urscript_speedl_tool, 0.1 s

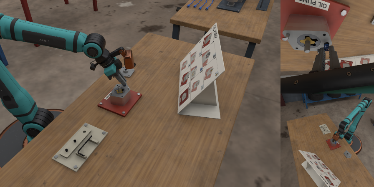R -73 722 908, 51 86 2, -3 0 100, 11. Camera 815, 1 66 75, 100 -1 0

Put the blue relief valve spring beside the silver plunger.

speedl(in_tool([0.014, 0.002, 0.024, 0.00, 0.00, 0.00]), a=5)
rq_move(255)
